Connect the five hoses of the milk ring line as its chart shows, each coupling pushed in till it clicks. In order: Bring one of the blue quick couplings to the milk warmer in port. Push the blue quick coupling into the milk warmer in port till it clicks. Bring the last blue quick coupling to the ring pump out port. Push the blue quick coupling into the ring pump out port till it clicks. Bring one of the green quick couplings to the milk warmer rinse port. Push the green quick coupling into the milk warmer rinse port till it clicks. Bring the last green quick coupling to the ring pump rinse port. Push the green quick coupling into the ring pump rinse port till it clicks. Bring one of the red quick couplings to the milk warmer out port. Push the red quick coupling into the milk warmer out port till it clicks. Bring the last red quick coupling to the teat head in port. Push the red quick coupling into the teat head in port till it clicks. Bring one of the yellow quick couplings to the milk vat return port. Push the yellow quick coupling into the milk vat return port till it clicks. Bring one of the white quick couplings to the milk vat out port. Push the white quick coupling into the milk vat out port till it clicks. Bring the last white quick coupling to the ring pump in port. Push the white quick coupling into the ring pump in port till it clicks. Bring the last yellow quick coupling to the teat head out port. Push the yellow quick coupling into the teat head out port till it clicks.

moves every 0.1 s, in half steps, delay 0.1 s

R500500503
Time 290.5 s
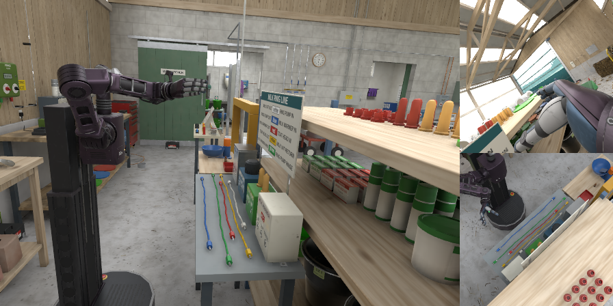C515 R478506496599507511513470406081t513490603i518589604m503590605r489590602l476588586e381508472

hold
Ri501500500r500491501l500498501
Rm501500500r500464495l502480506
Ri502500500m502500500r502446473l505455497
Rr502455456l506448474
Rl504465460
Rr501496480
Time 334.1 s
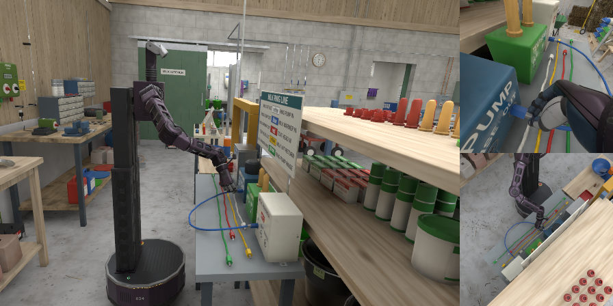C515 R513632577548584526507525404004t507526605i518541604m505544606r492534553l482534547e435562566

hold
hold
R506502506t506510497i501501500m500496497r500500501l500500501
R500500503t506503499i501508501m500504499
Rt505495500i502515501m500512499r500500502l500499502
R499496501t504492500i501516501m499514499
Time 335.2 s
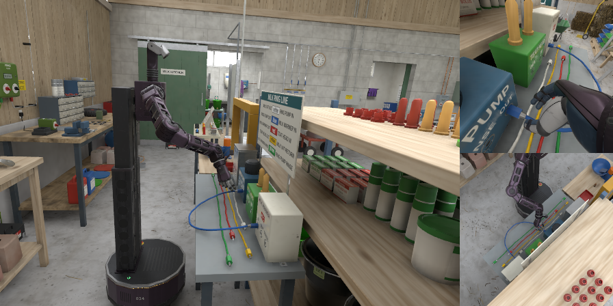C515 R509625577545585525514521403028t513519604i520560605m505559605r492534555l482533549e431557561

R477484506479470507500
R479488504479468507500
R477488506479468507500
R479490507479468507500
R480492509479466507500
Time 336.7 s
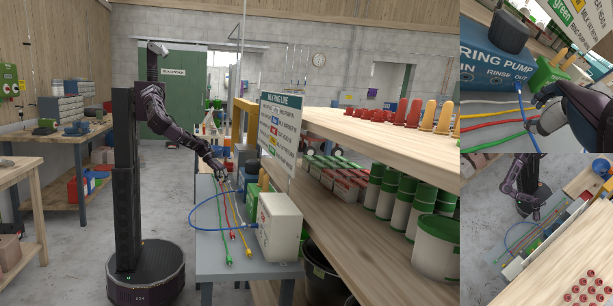C515 R495620581516599498582486444028t513519604i520560605m506559605r492533556l482533550e425548554

R486500511479468507500
R485500513479468507500e501488496
R485500513479468507500
R486498511479468507500
R485500510479468507500
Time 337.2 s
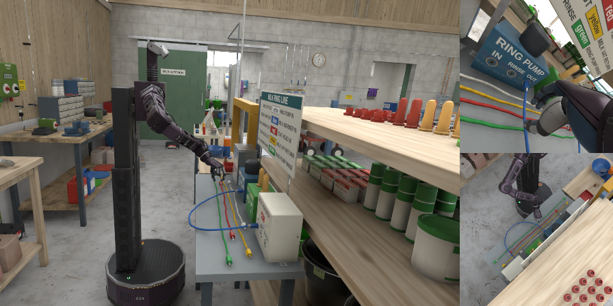C515 R491620583512598483595483472028t513519604i520560605m506559605r492533556l482533550e425546553

R483500511479468507500
R483500511479468507500
R485500513480468509500
R487500510482472507500
R490500507486480506500
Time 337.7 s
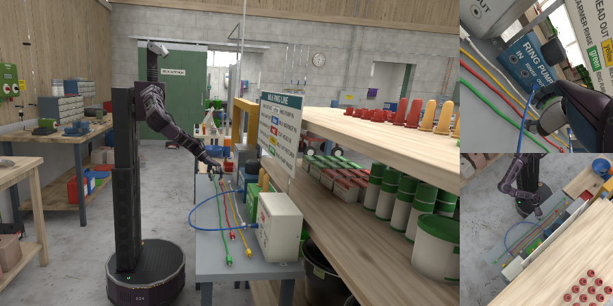C515 R487620585513594469599488503028t513519604i520560605m506559605r492533556l482533550e424545552

R494500506492488503500
hold
hold
hold
B500497500
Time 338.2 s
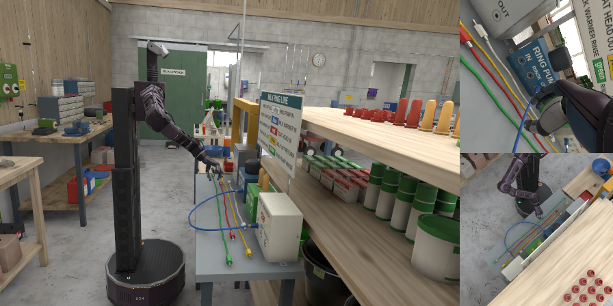C515 R486621585514592464599491513028t513519604i520560605m506559605r492533556l482533550e423545552

B500491500
B500485500
B500479500
R499500499 B500473500
B500467500
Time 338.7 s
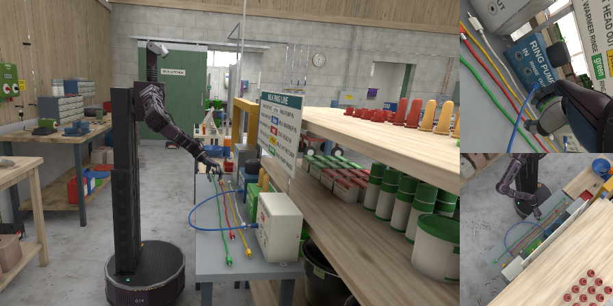C515 R487620579514592464599490513028t513519604i520560605m506559605r492533556l482533550e424545546

B500463500
B500458500
B500454500
B500450500
B499447499
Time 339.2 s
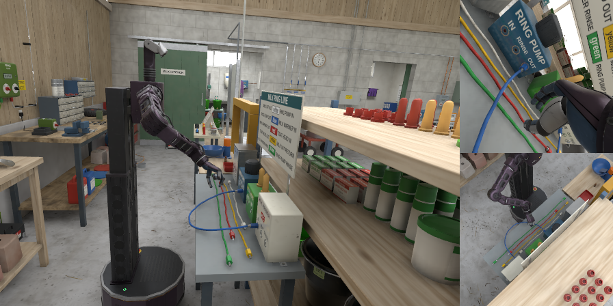C515 R489620558514592464599490513028t513519604i520560605m506559605r492533556l482533550e427544525

B499444499
B500442500
B500441500
B500441500
B500441500
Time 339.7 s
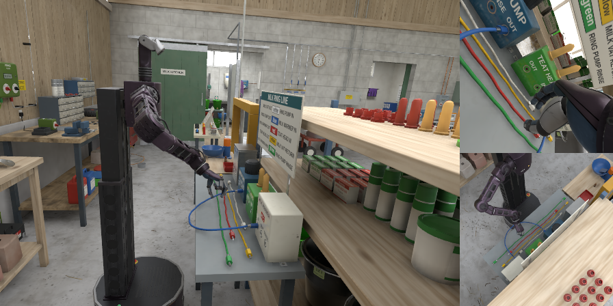C515 R493621527514592464599490513028t513519604i520560605m506559605r492533556l482533550e430544494

B500441500
B499442500
B499446500
B500448499
B500450499
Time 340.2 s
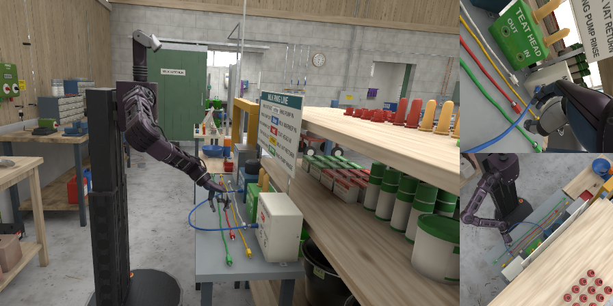C515 R497621493514592464599490513028t513519604i520560605m506559605r492533556l482533550e435545457

B500454500
B500458500
B500463500
B500468500
B500474500
